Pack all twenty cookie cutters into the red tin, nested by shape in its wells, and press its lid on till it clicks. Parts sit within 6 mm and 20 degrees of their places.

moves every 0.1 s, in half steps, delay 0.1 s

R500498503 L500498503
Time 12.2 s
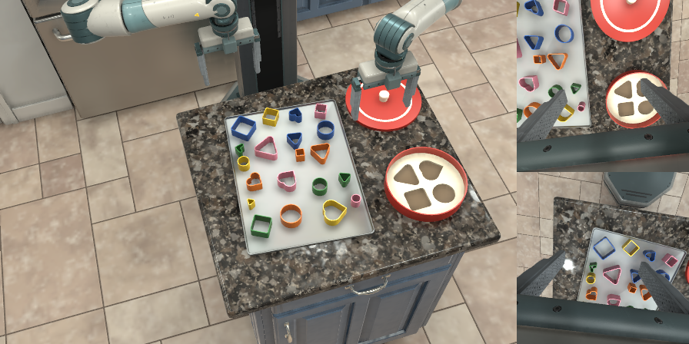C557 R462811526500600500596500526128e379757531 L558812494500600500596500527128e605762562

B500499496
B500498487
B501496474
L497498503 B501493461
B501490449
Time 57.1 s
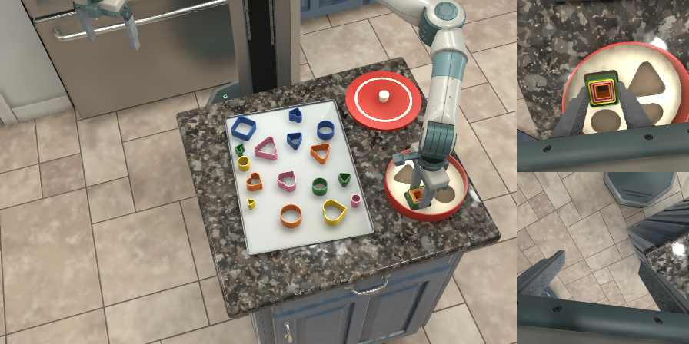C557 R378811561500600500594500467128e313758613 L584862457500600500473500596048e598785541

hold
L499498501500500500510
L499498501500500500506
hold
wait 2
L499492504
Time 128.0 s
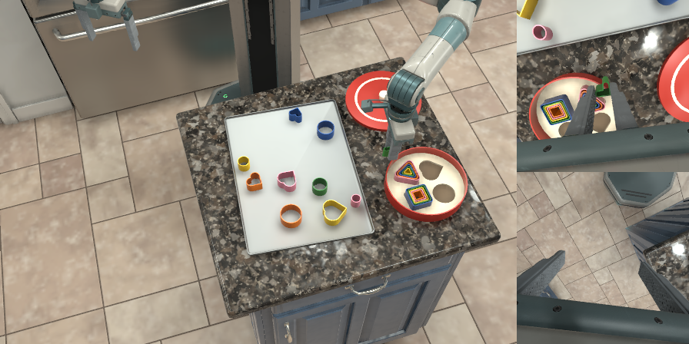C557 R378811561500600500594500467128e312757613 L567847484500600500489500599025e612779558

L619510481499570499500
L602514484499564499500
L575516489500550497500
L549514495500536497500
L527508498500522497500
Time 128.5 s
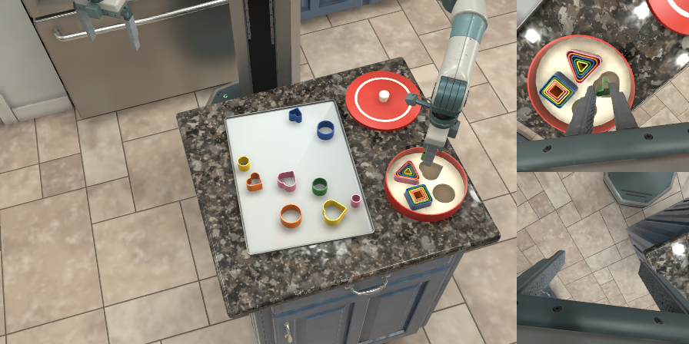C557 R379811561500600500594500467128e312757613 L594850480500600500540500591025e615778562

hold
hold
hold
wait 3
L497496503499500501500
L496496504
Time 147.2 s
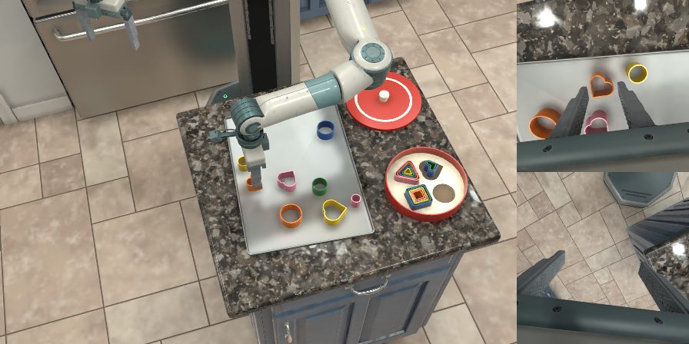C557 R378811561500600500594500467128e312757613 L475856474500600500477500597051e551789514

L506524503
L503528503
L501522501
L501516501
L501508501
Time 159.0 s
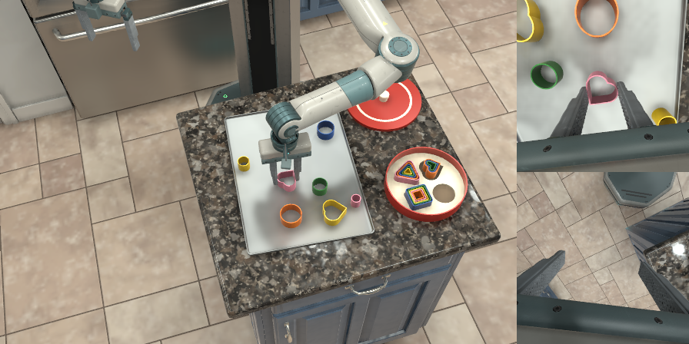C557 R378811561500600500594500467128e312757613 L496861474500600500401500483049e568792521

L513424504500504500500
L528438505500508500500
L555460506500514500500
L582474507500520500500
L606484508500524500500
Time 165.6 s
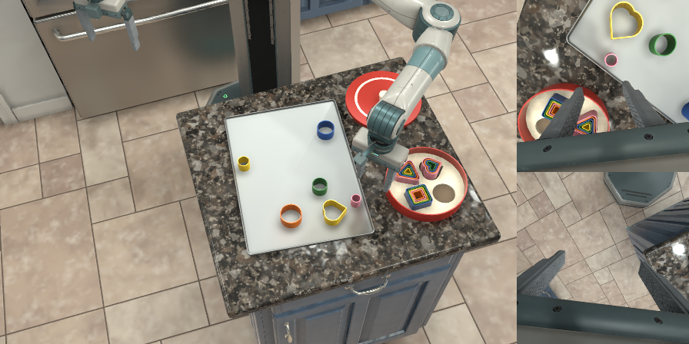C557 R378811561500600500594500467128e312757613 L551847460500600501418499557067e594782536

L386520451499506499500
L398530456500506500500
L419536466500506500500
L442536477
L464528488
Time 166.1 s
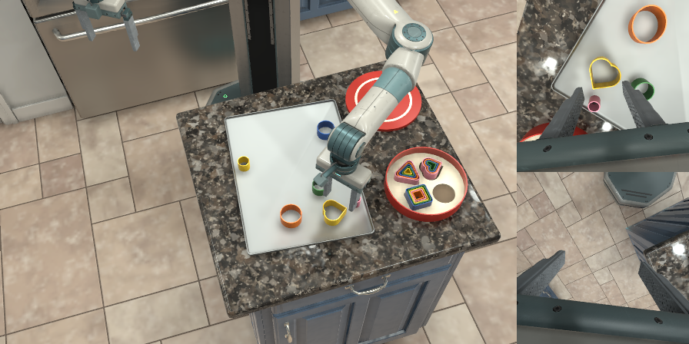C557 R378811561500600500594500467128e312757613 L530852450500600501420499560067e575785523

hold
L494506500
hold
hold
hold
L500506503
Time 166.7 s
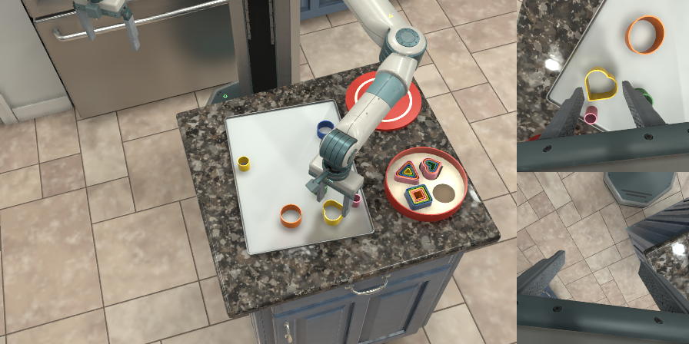C557 R378811561500600500594500467128e312757613 L526856449500600501421500561067e571787521

L503516503
L503526503
L503528503
L500524503
L500516503
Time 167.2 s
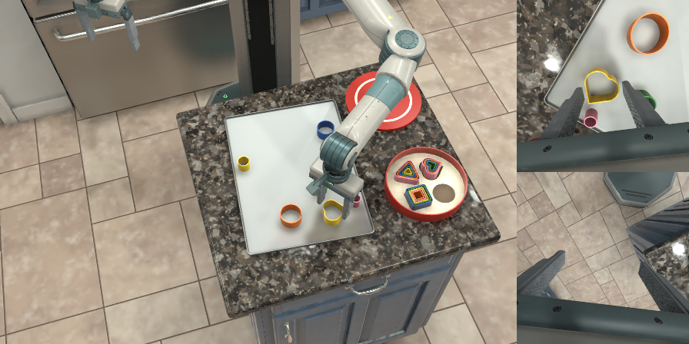C557 R378811561500600500594500467128e312757613 L527859449500600501421499561067e571788522

L500510503
hold
hold
L499498501499500501490
hold
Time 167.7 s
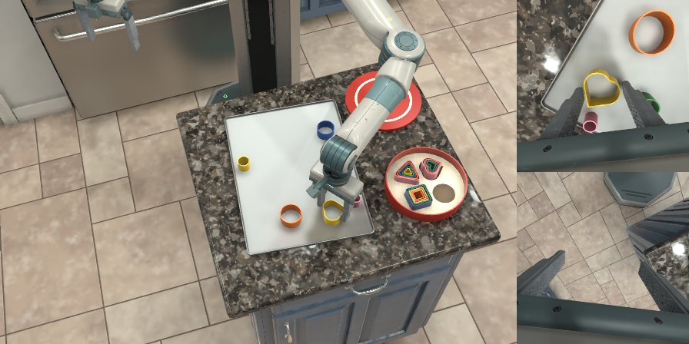C557 R378811561500600500594500467128e312757613 L527862449500600501421500561067e571789522

hold
L500498503500500500497
L500498503500500500494
hold
L500496503
L500492503
L500482503
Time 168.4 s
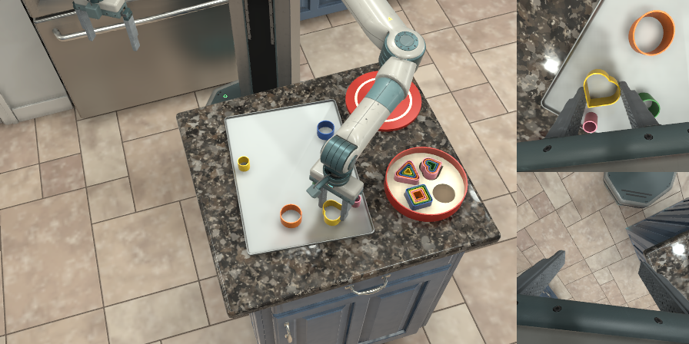C557 R378811561500600500594500467128e312757613 L527862449499600500421499561057e571789522

L500452503
L501426504
L511422508
L524438515500498500500
L548460525500496500500
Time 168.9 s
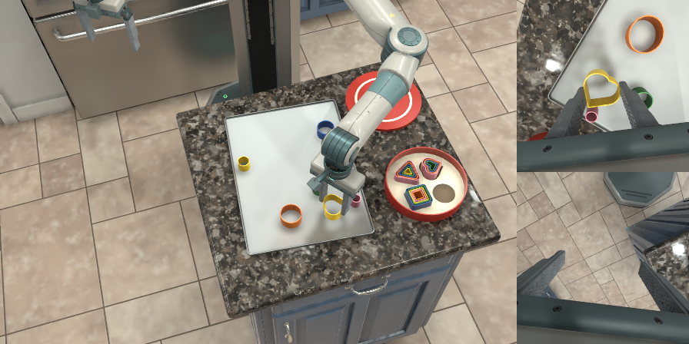C557 R378811561500600500594500467128e312757613 L527853449499600500421499561057e573786522

L571474536
L595482545500494500500
L610488554501494499500
L617494558501492499500
L618496559
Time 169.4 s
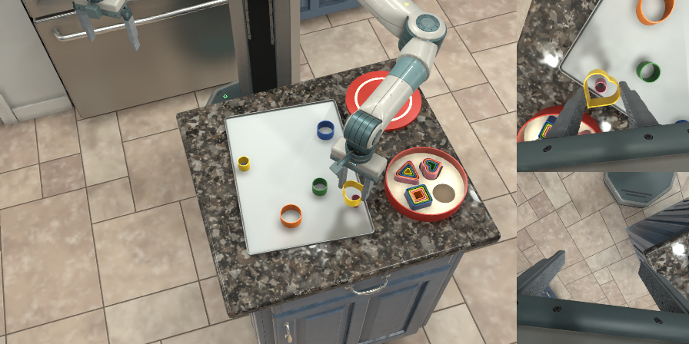C557 R378811561500600500594500467128e312757613 L542847456500600500419500558057e586783530

L618498559500494500500
L618498559500494500500
L621496559500494500500
L621496559500494500500
L621500559503492500500
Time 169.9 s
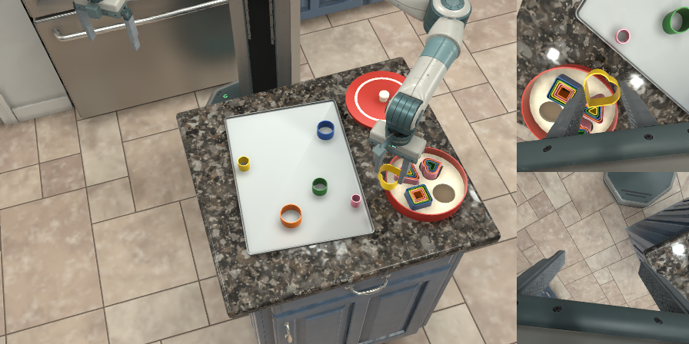C557 R378811561500600500594500467128e312757613 L567847468500600500416500555057e603781546

L617506558
L605510552501494499500
L591514547500494500500
L566514536
L546512525499496499500
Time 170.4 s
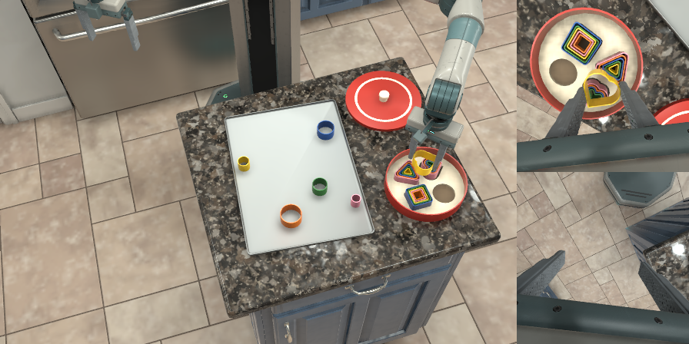C557 R379811561500600500594500467128e312757613 L590849479500600501414499551057e614779560

L523508514
hold
L501500504
hold
hold
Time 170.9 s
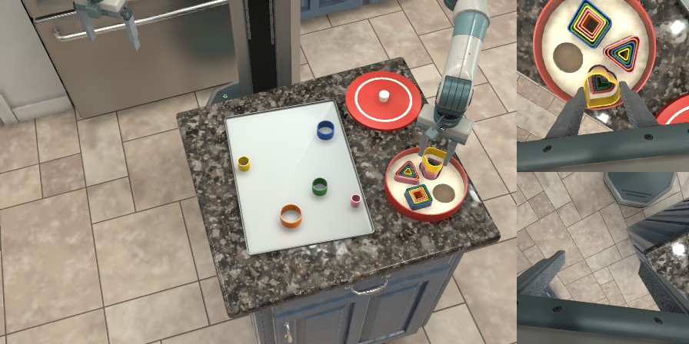C557 R378811561500600500594500467128e312757613 L596851481500600500413500549057e616778564

hold
L497506503
L496516501
L496528501
L496536501
L499538501
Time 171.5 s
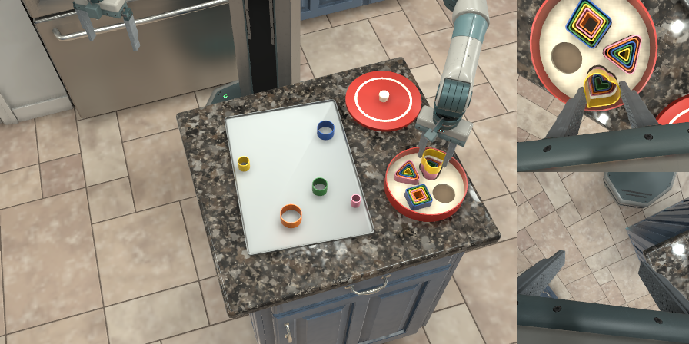C557 R378811561500600500594500467128e312757613 L596853481500600500413500549057e616778564

L500538503
L500530503
L499522504
hold
L500504503
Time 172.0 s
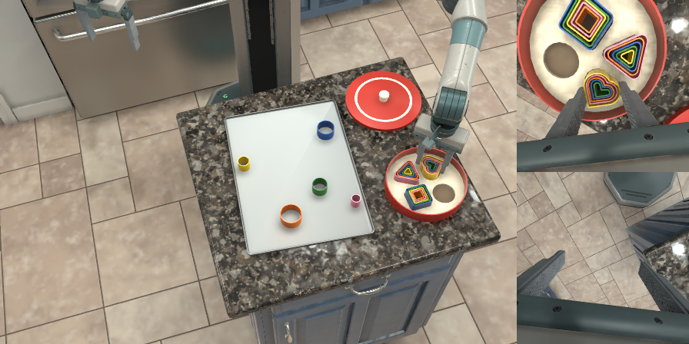C557 R378811561500600500594500467128e312757613 L596861481500600500413500549057e615780563

hold
hold
L500500503500500500510
L500500503500502500506
L499498501
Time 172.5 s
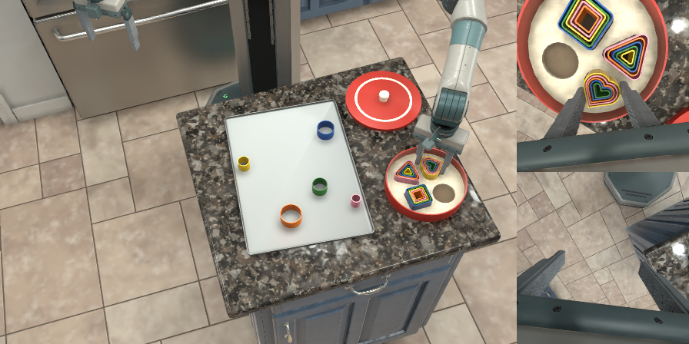C557 R378811561500600500594500467128e312757613 L596862481500600500413500549067e615780563

L497492503
L497484503
L497460503
L499436501
L487428496
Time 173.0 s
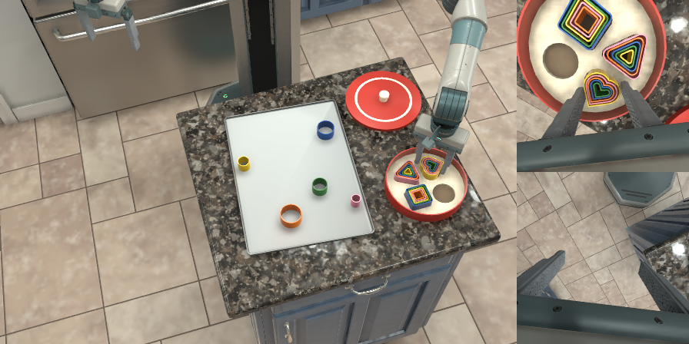C557 R378811561500600500594500467128e312757613 L596860481500600500413500550063e616780563

L472434489500498500472
L446452478e478496459
L422464466
L396476455
L380486448
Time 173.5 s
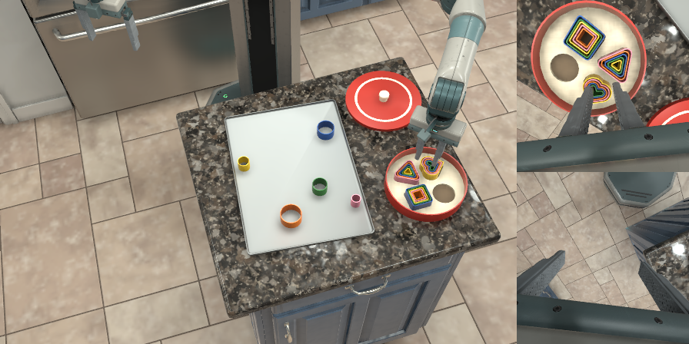C557 R378811561500600500594500467128e312757613 L589849478500600500413500549035e613778559

L371492444
L369496442
L368504441
L369514442
L380526448
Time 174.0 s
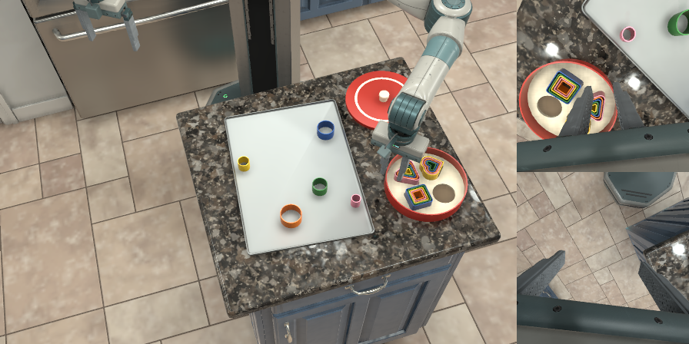C557 R378811561500600500594500467128e312757613 L563847466500600501413500549035e600781543

L399534455
L426536470
L450532479499498501500
L473522490
hold
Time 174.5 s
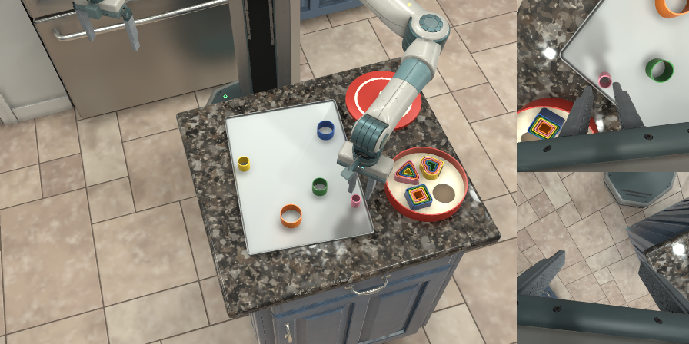C557 R378811561500600500594500467128e312757613 L544854457500600501413499549035e586786531

hold
hold
hold
L499506504
L499516504
L499526504
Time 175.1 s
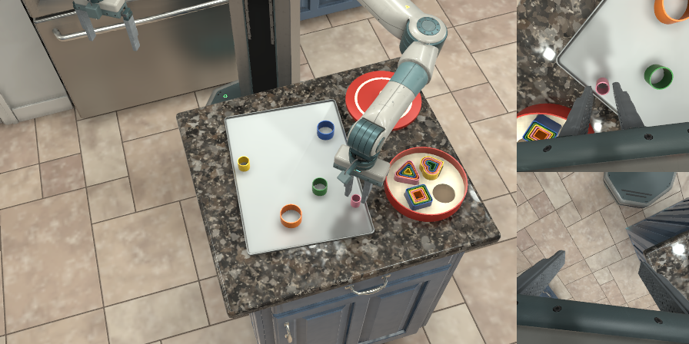C557 R378811561500600500594500467128e312757613 L542856456499600500412499548035e585787530

L500528503
L500524503
L500516503
L499508501
hold
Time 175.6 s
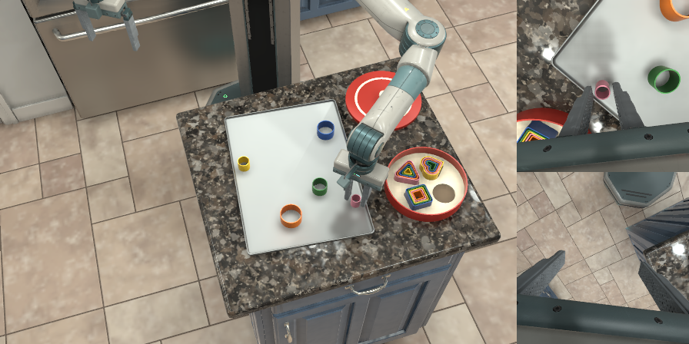C557 R378811561500600500594500467128e312757613 L542861456499600500412499548035e585789530

hold
L500498503499500499490
hold
hold
hold
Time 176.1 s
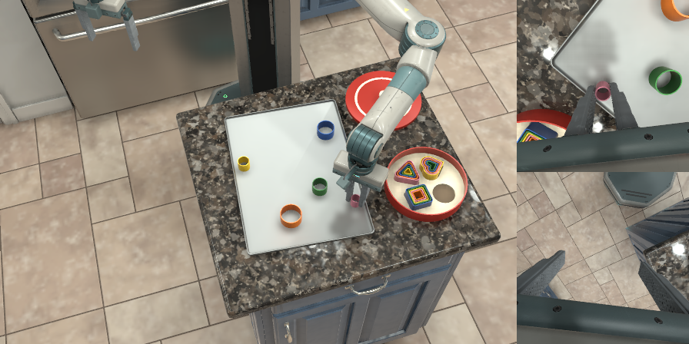C557 R378811561500600500594500467128e312757613 L542862456500600500412500548025e585789530

L497498503500500500494
hold
hold
L500492503
L500482503
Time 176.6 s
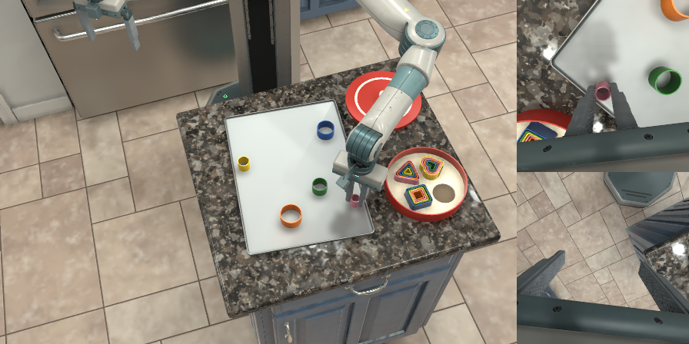C557 R378811561500600500594500467128e312757613 L542862456500600500412500548025e585789530

L500452503
L503426503e498466493
L513422504
L531438505
L560458508
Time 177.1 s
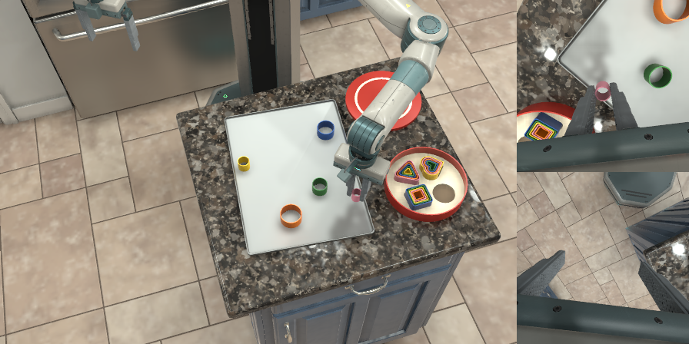C557 R378811561500600500594500467128e312757613 L543853456500600500412500548025e586785530

L588474510
L613484513
L632488514
L642492515
L644496515
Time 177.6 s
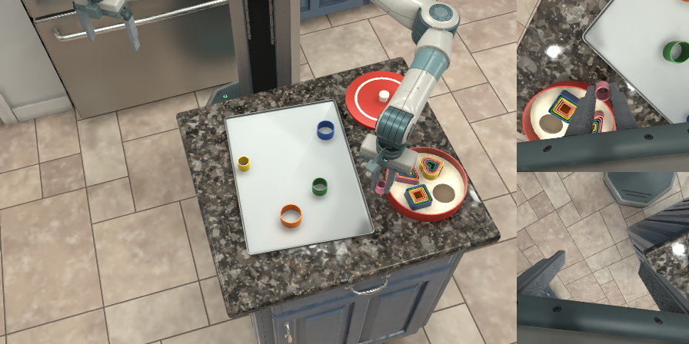C557 R378811561500600500594500467128e312757613 L561847458500600500412500548025e594782537

L647502515
L644506515
L632510514
L610514513
L581514509
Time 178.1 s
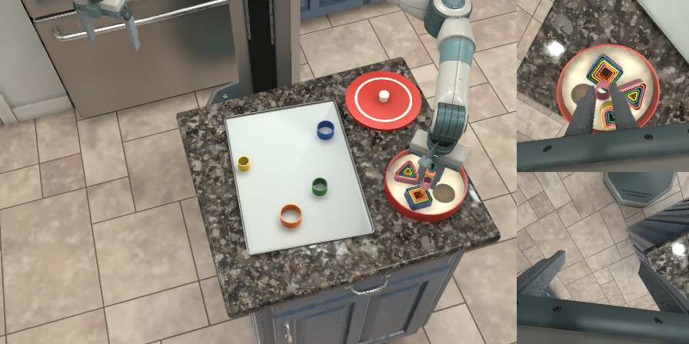C557 R378811561500600500594500467128e312757613 L591848460499600500412499548025e602781545

L554512508
L528508505
L513502504
hold
hold
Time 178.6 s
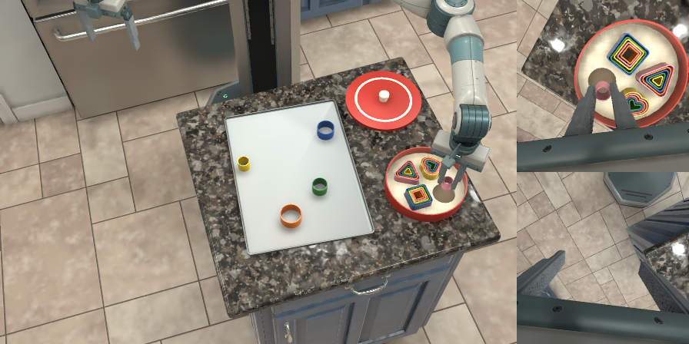C557 R378811561500600500594500467128e312757613 L602851461500600500413500548025e604781547

hold
L499506501
L497516500
L496528501
L496534501
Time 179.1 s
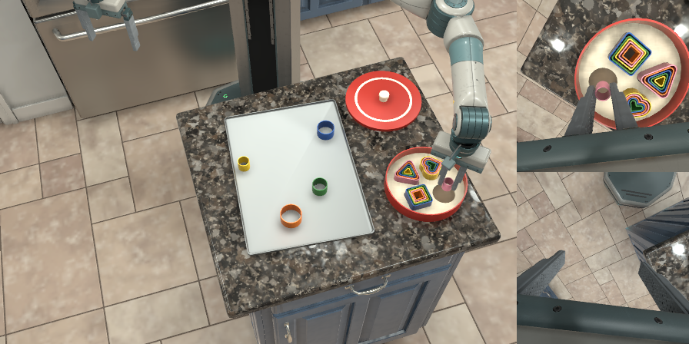C557 R378811561500600500594500467128e312757613 L602853461500600500412500548025e604782547

L497538503
L499538501
L499530501
L499522504
hold
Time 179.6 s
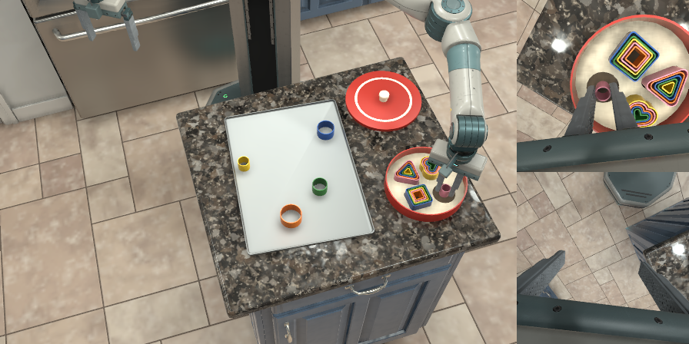C557 R378811561500600500594500467128e312757613 L602860461500600500412500548025e603784546

L499504504
hold
hold
L499498501500500500510
L499498501500500500506
hold
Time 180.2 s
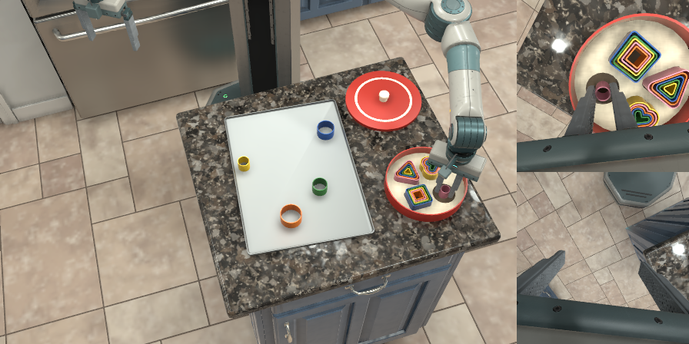C557 R378811561500600500594500467128e312757613 L602862461500600500412500548033e603785546

hold
L499494504
L499490504
L499472504
L500446503
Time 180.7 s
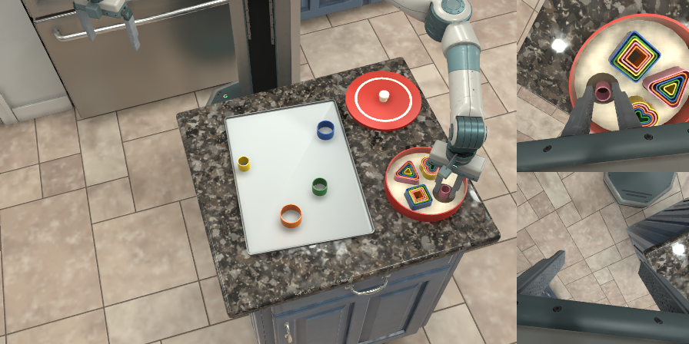C557 R378811561500600500594500467128e312757613 L602861461500600500412500548031e603785546

L492430503
L477430506
L455444512500500500512
L432458518e503482500
L406472523
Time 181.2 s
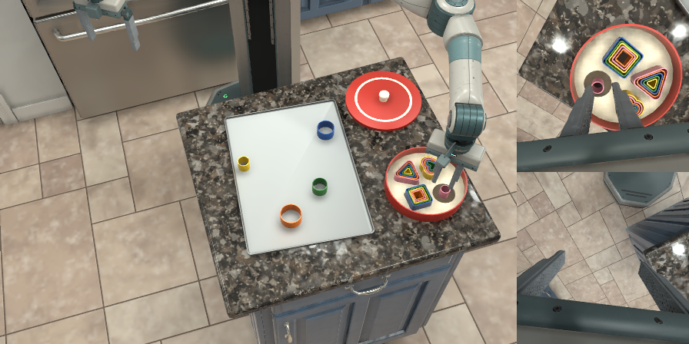C557 R378811561500600500594500467128e312757613 L598850462500600500412500548043e604782547

L384482527
L369488531
L363492532
L360496532
L360498532
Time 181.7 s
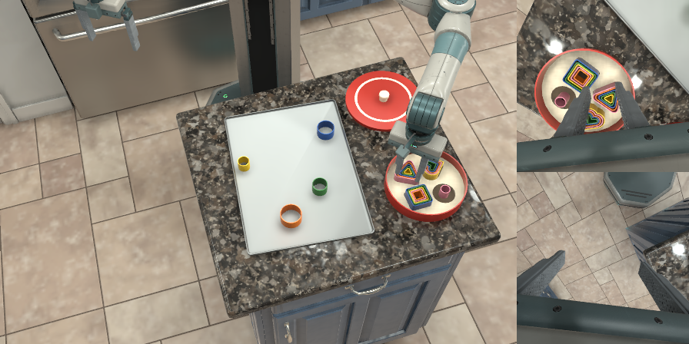C557 R378811561500600500594500467128e312757613 L574847467500600499412501548043e604780547

L360498534
L360498534
L362498533
L360496532
L360496532e444504448
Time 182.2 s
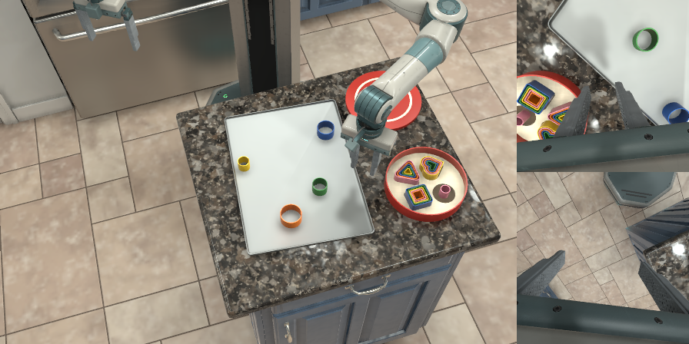C557 R378811561500600500594500467128e312757613 L545847473500600500412500548043e599782541

L360496532
L360498532
L362498533
L362498533
L363496532
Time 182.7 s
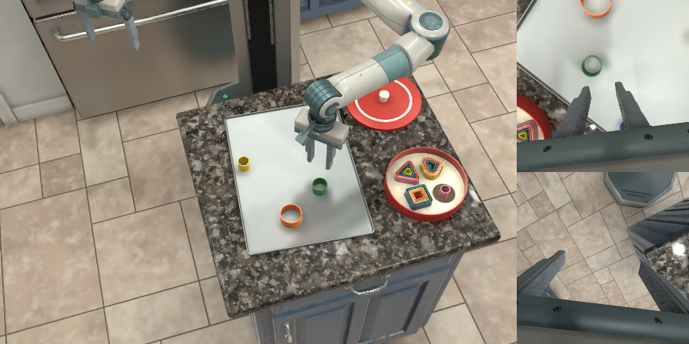C557 R378811561500600500594500467128e312757613 L516847479500600500412500548043e586783531

L362498530
L360498532
L360502532e396506449
L362510533
L372522531
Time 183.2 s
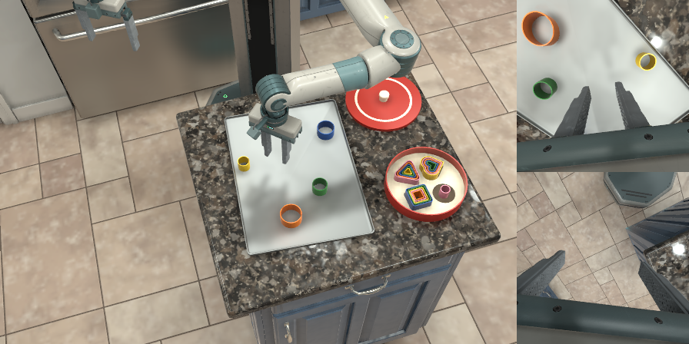C557 R378811561500600500594500467128e312757613 L488847484500600500412500548043e568786520

L387532527
L410538521
L438536515
L462528510
L483516506
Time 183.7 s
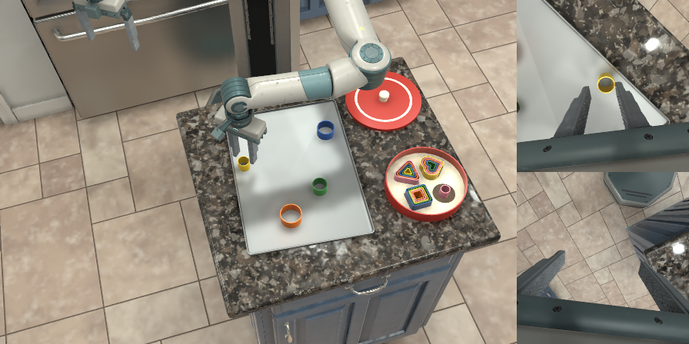C557 R378811561500600500594500467128e312757613 L468854489500600500412500548043e550790513

L493506504
L500500503500498500500
hold
L501498501
L501500501
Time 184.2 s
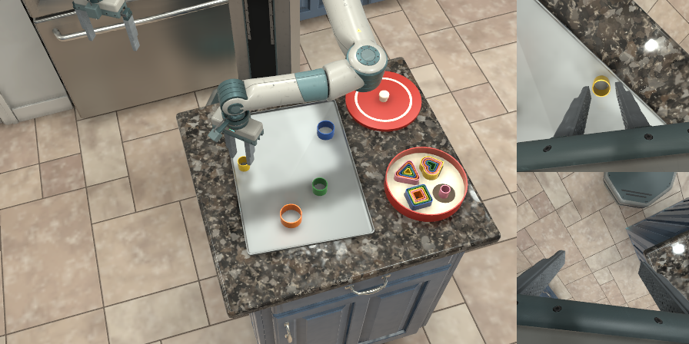C557 R378811561500600500594500467128e312757613 L466856489500600500412500548043e548791513

L504508501
L507518501
L507526501
L504528501
L501524501
L501518501
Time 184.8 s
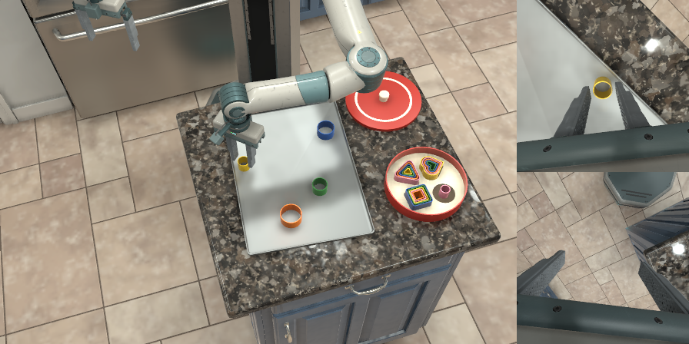C557 R378811561500600500594500467128e312757613 L467859489500600500412500547043e548793513

L501510501
hold
hold
L500498503500500500490
L500498503
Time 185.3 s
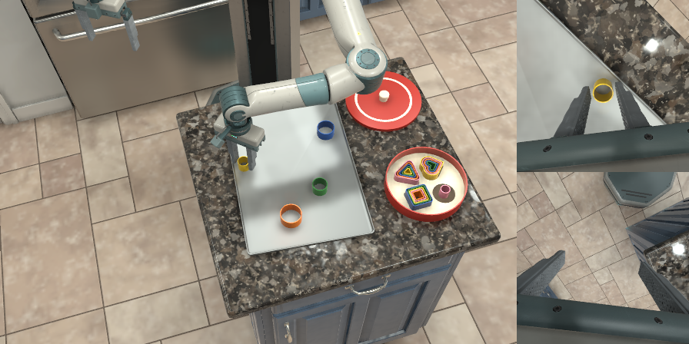C557 R378811561500600500594500467128e312757613 L467862489500600500412500548043e548794514

hold
hold
L501498501499500501494
hold
hold
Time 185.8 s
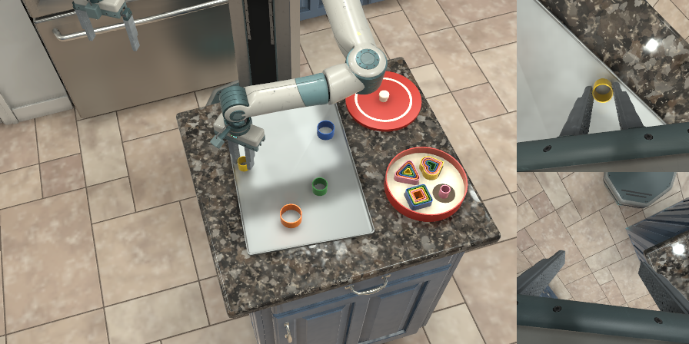C557 R378811561500600500594500467128e312757613 L467862489500600500412500548033e548794514

L501494501
L501484501
L501454501
L503426503
L514422500
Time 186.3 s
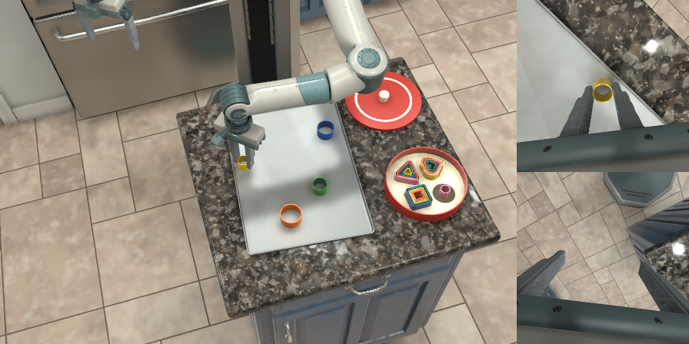C557 R378811561500600500594500467128e312757613 L467860489500600500412500548033e549793514

L531440497
L556460491
L582474485
L607484479
L627490476
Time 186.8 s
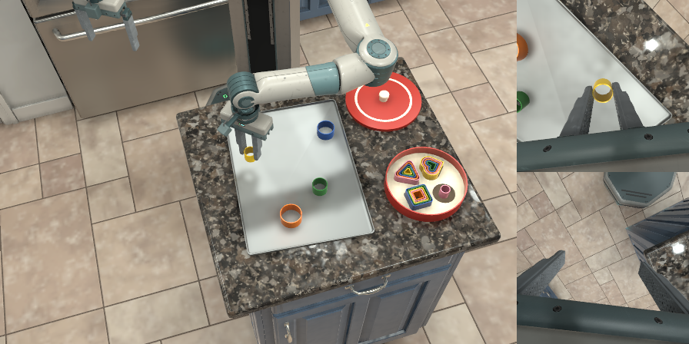C557 R378811561500600500594500467128e312757613 L472849488500600499412500548033e555787515

L635494476501500499500
L638496475
L640498474e588488547
L638498473e586486550
L638498473e583486553
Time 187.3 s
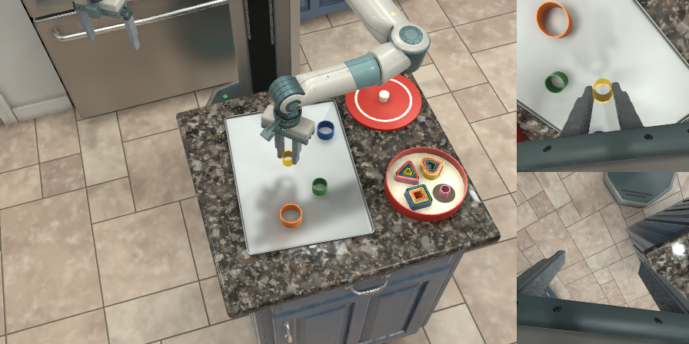C557 R378811561500600500594500467128e312757613 L501847482500600500412500548033e575785523

L637498474e577486553
L640498474
L640498474
L638498473
L637498474
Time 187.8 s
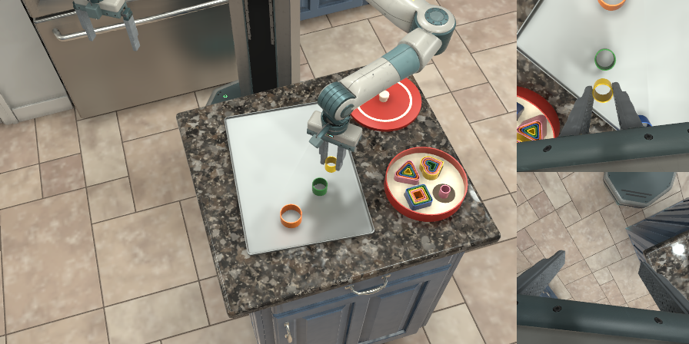C557 R378811561500600500594500467128e312757613 L527847477500600500412500548033e592783535

L637496474
L637496474
L638498475
L638498475
L638498475
